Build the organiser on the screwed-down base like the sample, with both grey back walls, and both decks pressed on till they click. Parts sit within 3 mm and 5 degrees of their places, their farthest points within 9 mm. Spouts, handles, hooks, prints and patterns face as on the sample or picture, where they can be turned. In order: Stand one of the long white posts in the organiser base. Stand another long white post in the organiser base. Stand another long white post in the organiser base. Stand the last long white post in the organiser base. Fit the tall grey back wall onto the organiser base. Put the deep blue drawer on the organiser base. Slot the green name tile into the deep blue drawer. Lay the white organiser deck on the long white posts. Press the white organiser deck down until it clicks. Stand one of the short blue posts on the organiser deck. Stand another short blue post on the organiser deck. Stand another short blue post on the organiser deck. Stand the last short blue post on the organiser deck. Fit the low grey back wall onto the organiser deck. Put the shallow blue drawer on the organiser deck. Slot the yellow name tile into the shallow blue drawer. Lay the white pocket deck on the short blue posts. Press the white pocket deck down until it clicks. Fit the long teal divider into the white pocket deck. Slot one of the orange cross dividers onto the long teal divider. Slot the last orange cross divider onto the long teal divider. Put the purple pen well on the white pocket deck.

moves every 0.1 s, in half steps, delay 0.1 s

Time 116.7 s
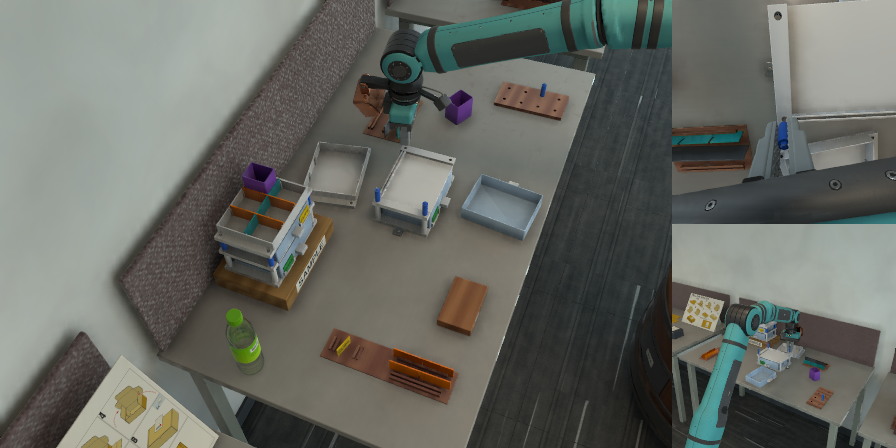C552 R514782531500600500474500403010

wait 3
R504496501
hold
hold
R502496501
hold
hold
R502508499
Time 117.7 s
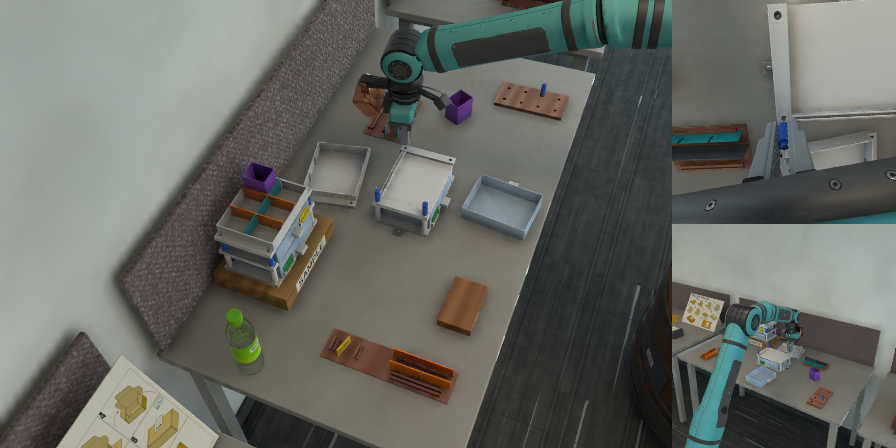C552 R514782531500600500474500403010

R502520499499500502500
R502528499
R502526501
R502526501
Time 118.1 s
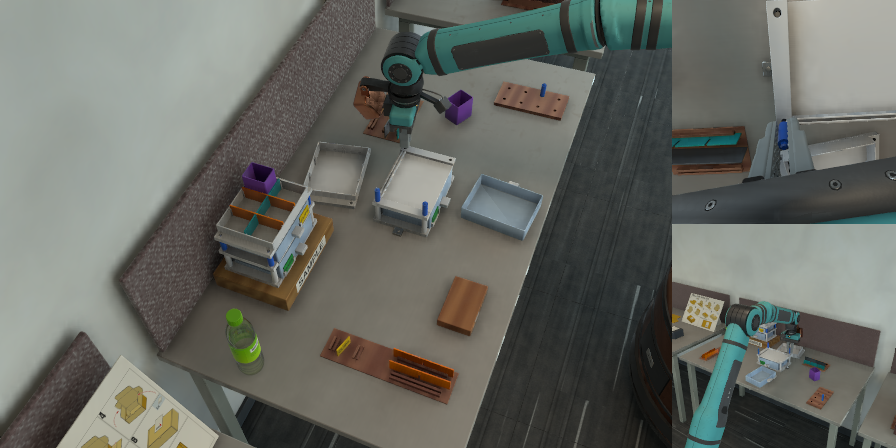C552 R514786531500600500474500403010

R502528499
R502526499
hold
hold
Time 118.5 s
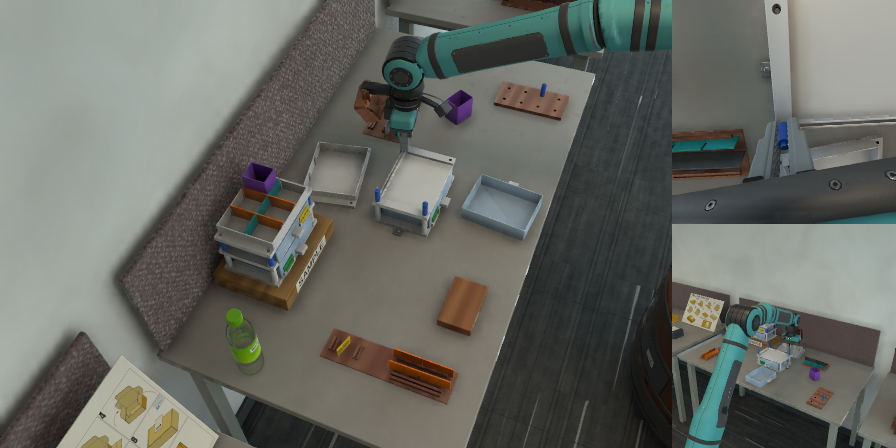C552 R514787531499600500474500403010

hold
R502512501
R502502501500500500520
R504500501
R504496499500500500500
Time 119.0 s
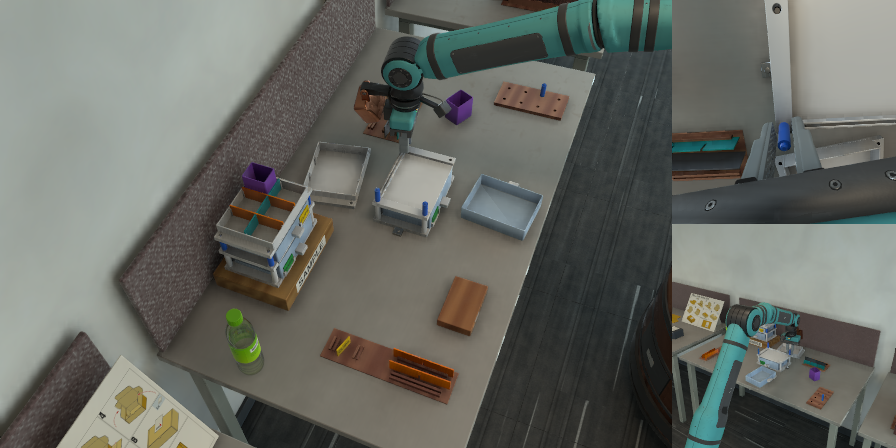C552 R514788531500600500474500403030

R503492497
R504484499
R502448501
R507408504
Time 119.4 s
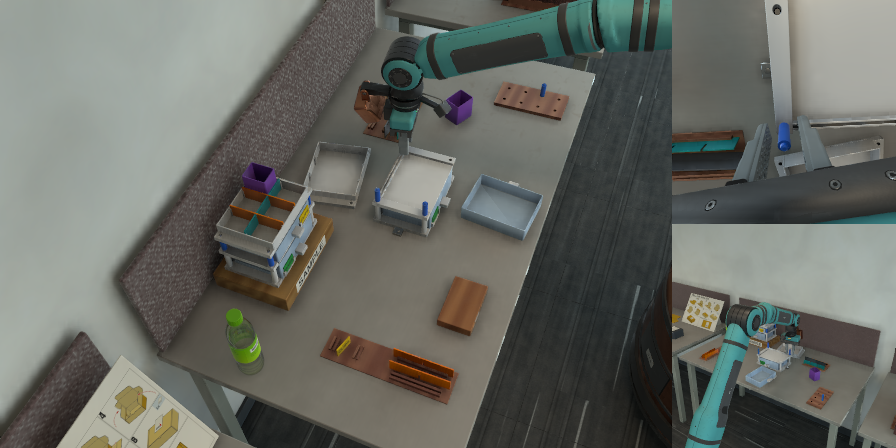C552 R514786531500600500474500403030

R531392517500496500500
R561402534500492500500
R592436553500490500500
R610466564500488500500
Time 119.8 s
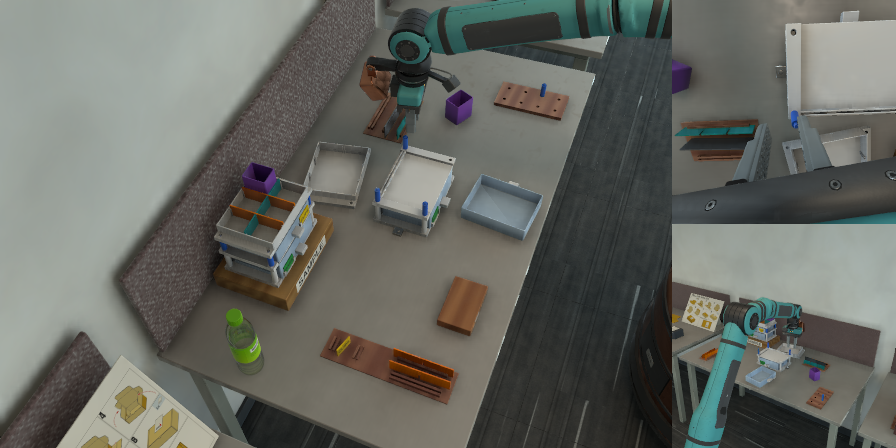C552 R522771535500600500478500403030

R621490571500486500500
R624504572500486500500
R626512574500486500500
R626516572500486500500
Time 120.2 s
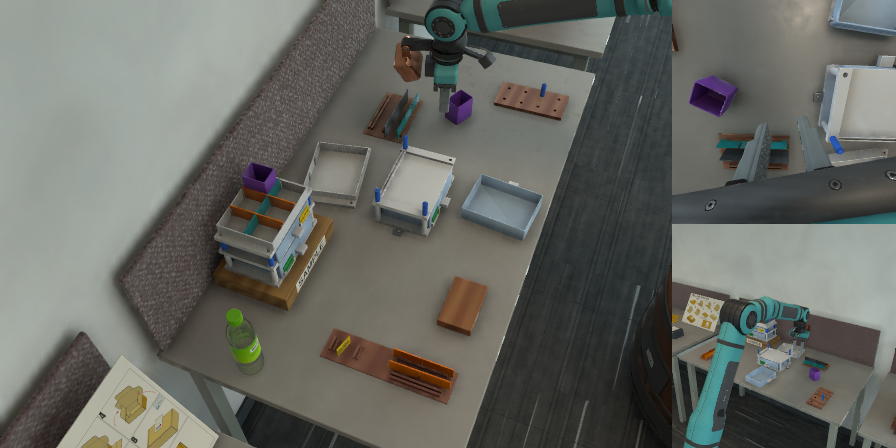C552 R542771547500600499485499401030

R626518572500486500500
R624520571502486500500
R624524571502486500500
R623526572502486500500
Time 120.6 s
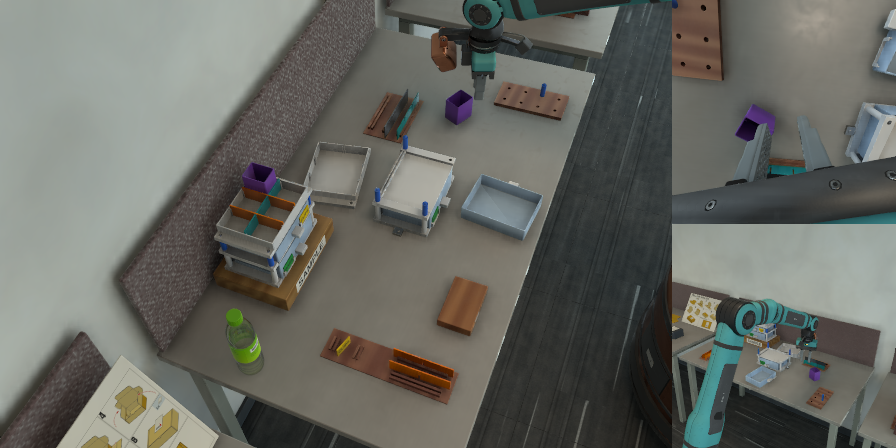C552 R562774559499600500493500400030

R623528572500486500500
R621530570500486500500
R622534571500486498500
R620538569500488498500
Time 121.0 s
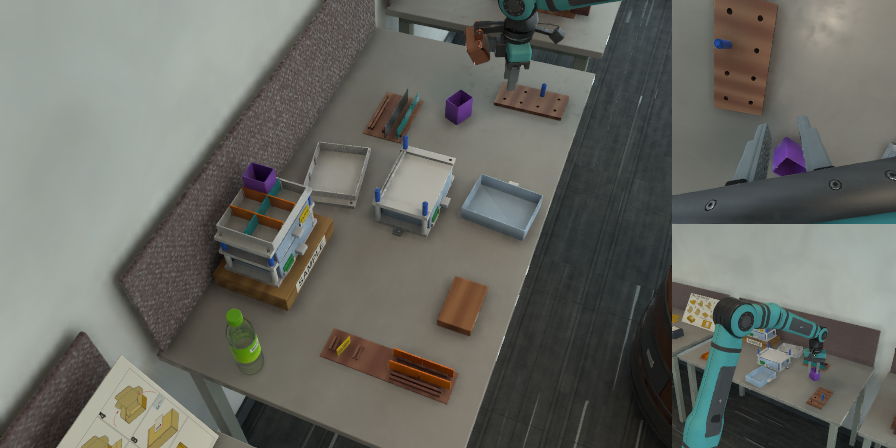C552 R582780571499600499501499400030

R621542570500488498500
R614540566502488500500
R582528546502490500500
hold
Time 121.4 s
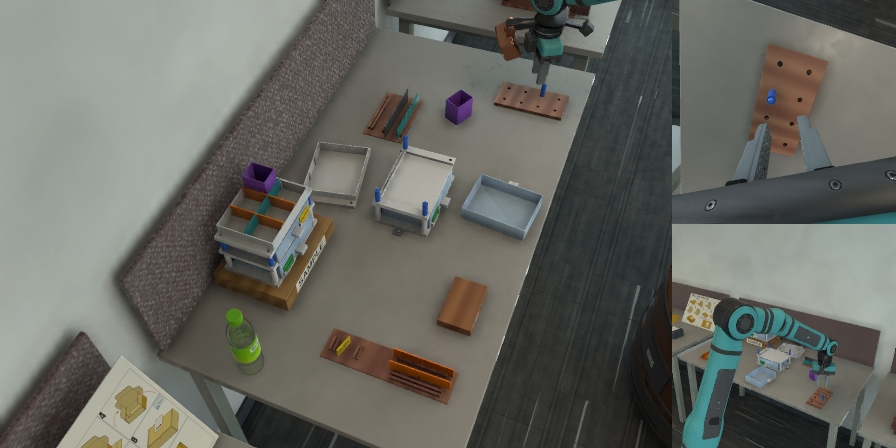C552 R600787582499600499508499400030

R515502507
hold
hold
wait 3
R500498498
